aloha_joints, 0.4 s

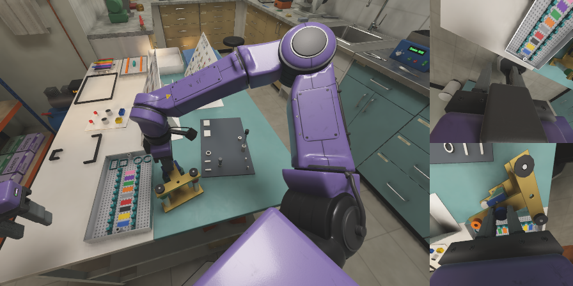R joints 135 35 49 113 97 80 153, 447 -137 143, 1 0 -100, -89 46 0, 26. L joints 141 43 49 111 -30 -93 70, 453 187 201, 0 0 -100, -16 -99 0, 42. Torso joints 736. Base. Head -40 49. Camera 110 -50 599, 51 -42 -75, -64 -77 0
[2.461, 0.754, 0.859, 1.940, -0.517, -1.624, 1.222, 0.44, 2.349, 0.616, 0.857, 1.978, 1.692, 1.400, 2.677, 0.28, 0.736, 0.000, 0.000, 0.000, -0.698, 0.850]

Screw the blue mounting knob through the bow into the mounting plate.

[2.460, 0.753, 0.859, 1.939, -0.517, -1.624, 1.222, 0.44, 2.351, 0.610, 0.852, 1.972, 1.697, 1.401, 2.849, 0.20, 0.736, 0.000, 0.000, 0.000, -0.696, 0.850]
